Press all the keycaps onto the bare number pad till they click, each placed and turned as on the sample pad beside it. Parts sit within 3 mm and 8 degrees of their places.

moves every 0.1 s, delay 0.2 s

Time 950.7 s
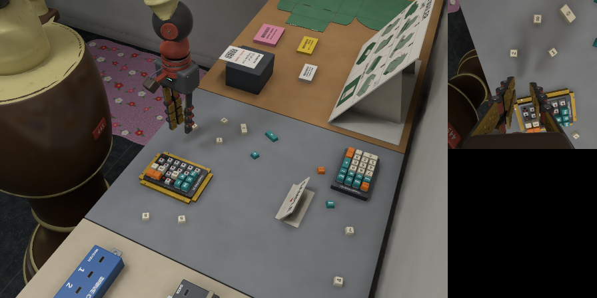C547 R476677437500600498579499439027e437510439

R504517515
R501512504
R500505500
hold
R498499500
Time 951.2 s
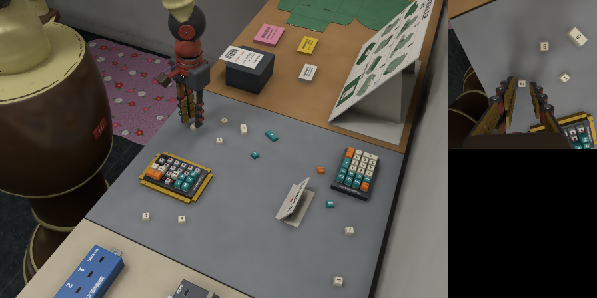C547 R481685448500600499573500431027e445518448

R498499500500501500500
hold
R499499499
hold
hold
R499501500
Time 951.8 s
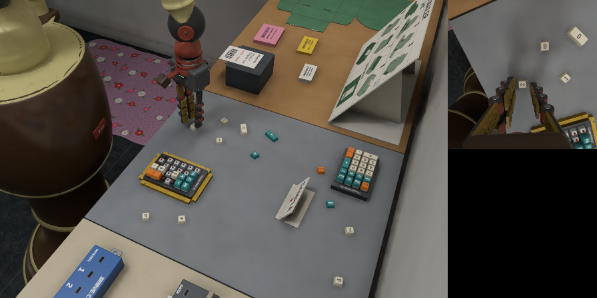C547 R481686448500600500572500431027e446518448

R499504500
R499506499
R499505499
R499503500
R499501500
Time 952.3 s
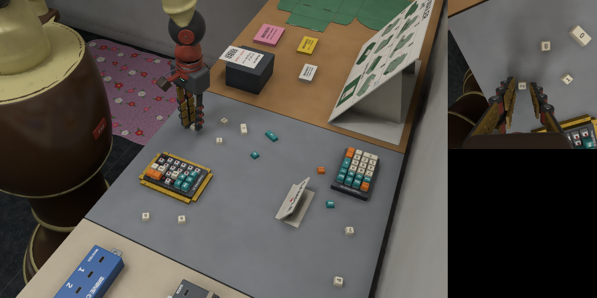C547 R481689448500600500572500431027e448520448

hold
hold
R500499499500499500483
hold
hold
hold
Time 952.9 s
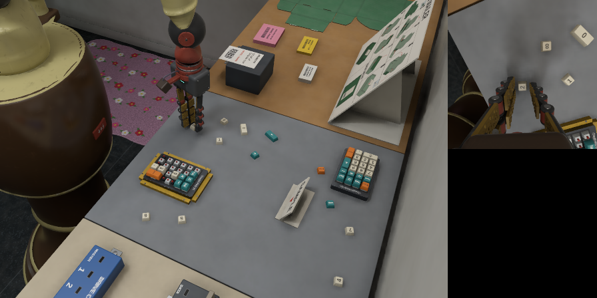C547 R481689448500600500573500432027e448521448

hold
hold
hold
hold
hold
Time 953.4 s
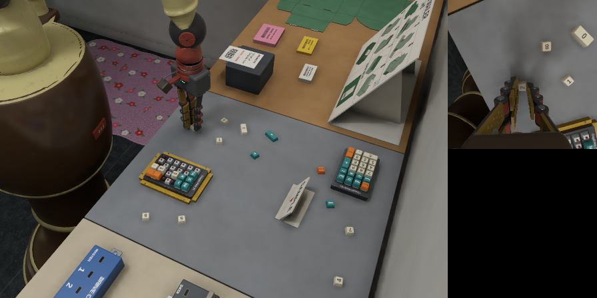C547 R481689448500600500573500432014e448521448

hold
R499495499500501500500
R498491499500504500500
R498486497500515499500
R497482494500527499500
R494480489500536500500
R492482483500542501500
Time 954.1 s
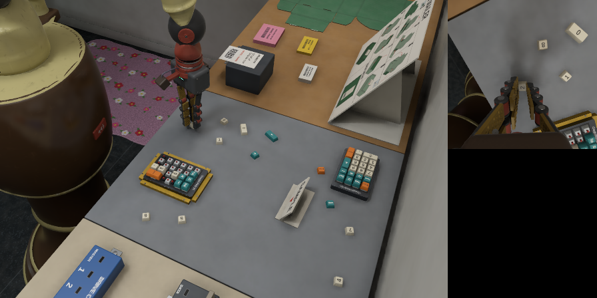C547 R481685447501600500561499421014e444517447

R492486479500544501500
R492488478500543500500
R491491478500543500500
R490493477499544500500
R489496476499544500500
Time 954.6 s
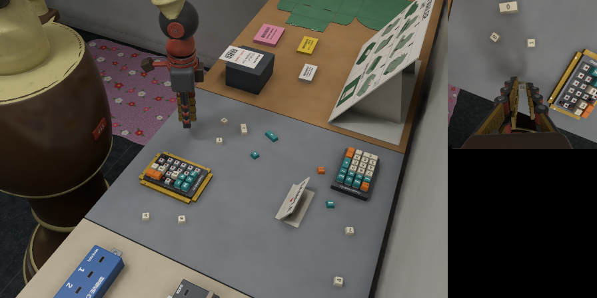C547 R477678439500600500494500400014e439512442

R490497476499543500500
R490498476500543500500
R490499476500543500500
R489500476499544501500
R489500476499544501500
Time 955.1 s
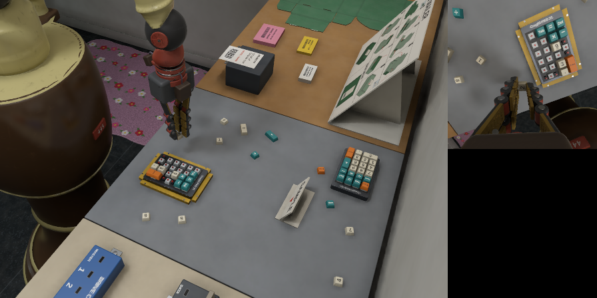C547 R472676425500600501418501443014e434510432

R490501477499543500500
R490502478499542500500
R492504483499538500500
R494506488499532500500
R496506494500519500500
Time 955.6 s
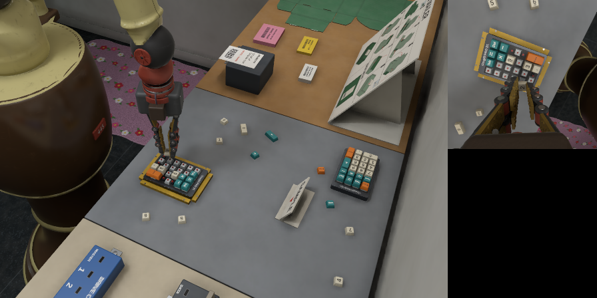C547 R467678412500600500402500521014e433511425

R499504499
hold
hold
R499499500
hold
